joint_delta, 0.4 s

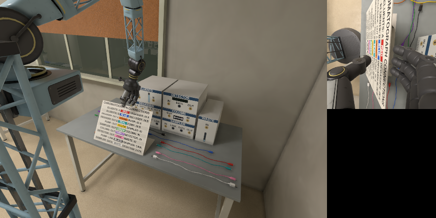R joints 28 55 14 109 8 24 -12, 633 -97 302, -3 28 -96, 97 -23 -10, 48, tips 0 -37 176, 30 34 178, 0 34 178, -30 34 178. Torso joints 895. Base. Camera -340 -492 774, 88 13 -45, 16 -99 4

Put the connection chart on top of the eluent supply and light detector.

R486559497475499463500499t500500500i500501500m500501500r500501500 B500500500
